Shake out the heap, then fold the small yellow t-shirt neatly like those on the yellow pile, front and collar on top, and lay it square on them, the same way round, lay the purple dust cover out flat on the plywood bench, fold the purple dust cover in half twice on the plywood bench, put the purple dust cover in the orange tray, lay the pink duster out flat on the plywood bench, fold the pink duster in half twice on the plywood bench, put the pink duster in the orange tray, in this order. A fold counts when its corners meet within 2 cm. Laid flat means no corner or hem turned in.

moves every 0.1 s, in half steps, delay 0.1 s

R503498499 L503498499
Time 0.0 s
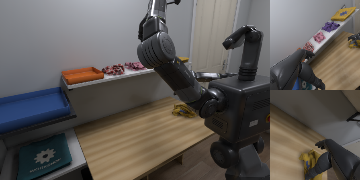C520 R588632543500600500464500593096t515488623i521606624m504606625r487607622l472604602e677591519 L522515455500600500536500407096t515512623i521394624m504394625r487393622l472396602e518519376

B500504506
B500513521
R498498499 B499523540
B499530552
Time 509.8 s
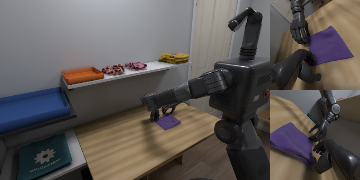C520 R566676550460592500414463467045t515517624i521577625m504577625r487578622l473579610e670613531 L534677526493598482428483433045t515483624i521423625m504424626r488423622l472421609e523598449

hold
hold
Lm500499500
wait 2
R512490503500502500500 L501482498500498500500m499500500
R519476507499506497500 L501464498501494498500
R520452505499514495500t500498500 L501448494505486496500
R515436495498522492500t500503500 L507444488509478494500
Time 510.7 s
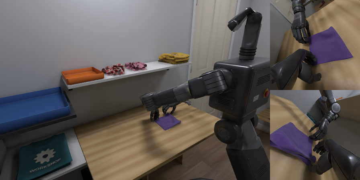C520 R568675551461592500413463468049t515513624i521577625m504577625r487578622l473579610e673612532 L534674526494598482429483432045t515483624i521423625m503423625r488423622l472421609e521596448

R514446485498524492500t500504500 L510456483509474494500m501500500
R512468477495522492500e510424546 L514474481506474494500
R511482474493522493500e499424539 L514486481505476496500
R513486475493518493500 L516490482504478498500
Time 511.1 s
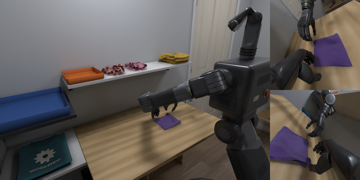C520 R571666548467594505407468483046t515516624i521577625m504577625r487578622l473579610e680598541 L536666523500599487441489420045t515483624i521423625m504423625r488423622l472421609e515594438

R512488472493514496500e506480509 L518492483504482498500
R511492471493514496500e516514493 L520494482504484498500
R509490473495514497500e525538482 L519492481504486498500
R514492469496518495500 L523492477505482499500
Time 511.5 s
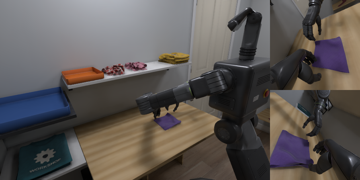C520 R573663543471596504404471495046t515516624i521577625m504577625r487578622l473579610e681593544 L539664520504599490452493412045t515483624i521424625m504423625r488423622l472421609e512593432

R521490459494526491500 L532492466507472497500e487492459
R525492447493532489500 L542494458508466495500
R524492445492532490500 L543496456509466496500
R523498444492532490500 L542498458508468498500
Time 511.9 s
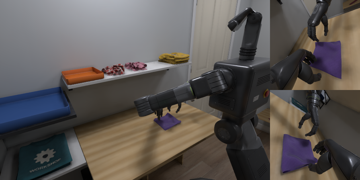C520 R577662535477597504403477512046t515516624i521577625m504577625r487578622l473579610e688606537 L545663514507600495469498405045t515483624i521424625m504423625r488423622l472421609e510592423

R521500443491534492500 L539500458510468499500
R523504439491536492500 L541502459510468499500
R525506436491536492500 L540504457511468502500
R524506442493530493500e495538462 L537504462511472502500
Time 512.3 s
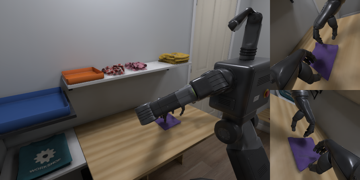C520 R581662524484599502408484536046t515516624i521577625m504577625r487578622l473579610e690616528 L554664506508600504491504401045t515483624i521424625m504423625r488423622l472421609e512597412

R518506452493522496500e494526471 L529504468509478501500
R512506472495514497500 L518502483504488500500
hold
R501500498
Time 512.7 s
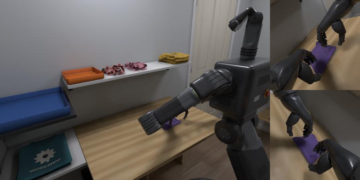C520 R585664514487599500416489552046t515516624i521577625m504577625r487578622l473579610e689623521 L559664499507599511506510401045t515483624i521424625m504423625r488423622l472421609e516603405

hold
hold
R498504508m500501500r500499500l500499500 L500502504500498500500m500501500r500501500
R495508516500502500500t500505499i500498500m500499500 L499508513
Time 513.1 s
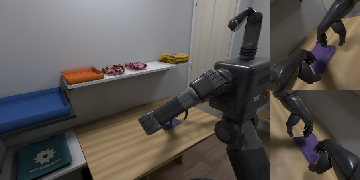C520 R585664514487599499416490553046t515516624i521577625m504577625r487578622l473579610e689623521 L559665500507599511507510401045t515483624i521424625m504423625r488423622l472421609e516604405

R493514524501504498500t500501500i500499500l500500499 L497516520500496500500
R492520525t500504500i500498500m500499500 L496520521499496502500
R493524519500502500500t500498500i500501500 L497522517497496501500
R496526510500502500500t500499500 L498524511500496500500
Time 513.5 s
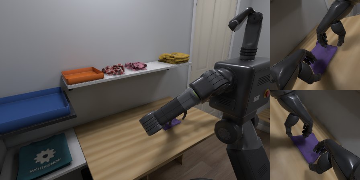C520 R583667518488599500417490554043t515519624i521575625m504576625r487577622l473579609e687623521 L559668503506599510509510401044t515483624i521424625m504424625r488423622l472421609e517606408

R501530503 L501526503500498500500
R500530500500502500500 L501526498
R501526498 L503522499
R501518498 L502516501e502504504
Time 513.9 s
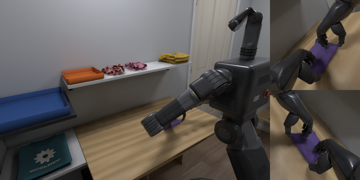C520 R583673519489599500417491555044t515518624i521576625m504576625r487577622l473579609e687624520 L558673504506599510510509401044t515483624i521424625m504424625r488423622l472421609e519609409

R502508501 L502508501e498500503
R502502501
hold
hold
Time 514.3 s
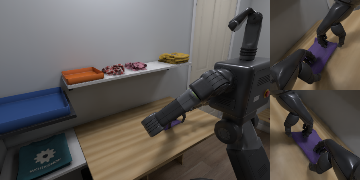C520 R583676519489599500417491556044t515518624i521576625m504576625r487577622l473579609e687625519 L558676504506599510510509401044t515483624i521424625m504424625r488423622l472421609e519609409

R503504499 L501502498
R502512501 L501510498
R502518501 L502518501
R500518500 L502520501
R501514498 L502516501
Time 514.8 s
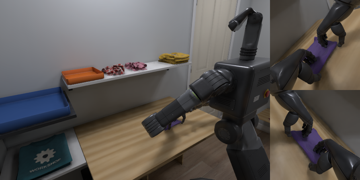C520 R583678519489599500417491556044t515518624i521576625m504576625r487577622l473579609e687626518 L558678504506599510511509401044t515483624i521424625m504424625r488423622l472421609e520610409

R501510498 L503510499
R503510499
R502508501 L501506498
R502506501t501499501 Lm500499500
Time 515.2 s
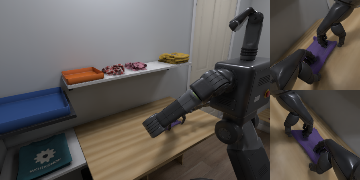C520 R583679519488599500417491555043t514518624i521576625m504576625r487577622l473579609e687626518 L558679504506599510510509401044t514483624i521424625m504424625r488423622l472421609e520611410

Rt501498501 Lt501500501
R502506501t501500500r500496500l500495501 L500504500t501499500i500501500m500501500r500504500l500504500
R499506502502500501500t501506499i500497500m500499500r500495500l500494501 L501504503502500501500t501494500i500503500m500502500r500506500l500506500
R498504503t501511499i500495500m500498500 L501504505t501489498i500506499m500504499
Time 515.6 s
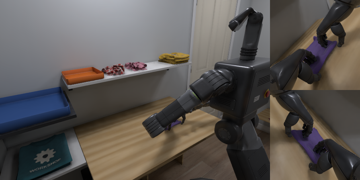C520 R583679519489599500417491555044t515518624i521576625m504576625r487576622l473578609e687626518 L558679504506599510510509401044t515483624i521424625m504424625r488424622l472422609e520611410

R495504504502500504500t501517497i500492499m500496499l500498500 L500504507503500499500t501483497i500508499m500505499l501503500
Rt501513498m500496500r500498500l500498500 L500504507504498500500i500507499r500503500l501503500
R495502504502500504500t501512497i500493498m500495499r500496500l500497500 L500502504504498500500t501488498i500507499m500505500r500504500l500504500
R496500502502500504500t501508498i500494499m500495500r500495500l500496500 L501500503504500500500i500506499m500505500r500504500l500505500
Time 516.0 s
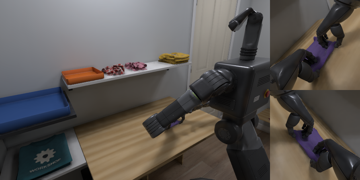C520 R582680520487599501417489555025t516532622i521569624m504573624r488571622l473573610e687627517 L558679506506599512511511401024t516469622i521431624m504429624r488430622l473428610e521612410

R498502503502500504500i500494500m500496500l500496500 L500502504t500493499i500505499m500505500r500504500
R498502503t500505499i500496500m500496500r500497500l500496500 L500504504502500501500t500494498i500505499m500505499r500504500l500504500
R499504502i500496500m500496500r500497500l500497500 Lt500494498m500505499r500504500l500504500
Rt499504500i500496499m500496500r500497500l500497500 Li500503500r500503500
